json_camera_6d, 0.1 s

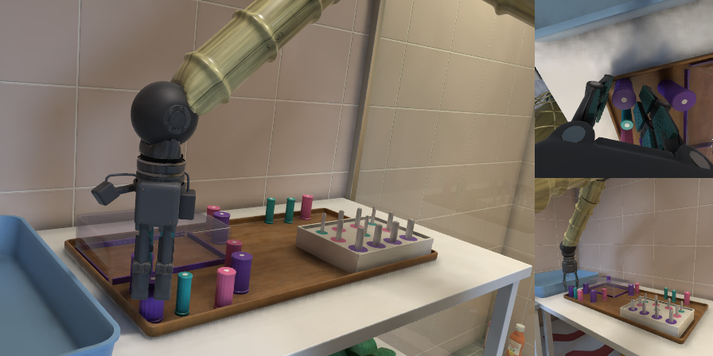R -161 141 704, -12 97 22, -15 -24 96, 46. Camera 372, 11 -97 -21
{"arm": {"position": [-0.161, 0.141, 0.704], "rotation": [-0.982, -0.080, -0.173, -0.150, -0.235, 0.960], "gripper": 0.046}}

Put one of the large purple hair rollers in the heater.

{"arm": {"position": [-0.161, 0.141, 0.704], "rotation": [-0.982, -0.080, -0.173, -0.150, -0.235, 0.960], "gripper": 0.024}}
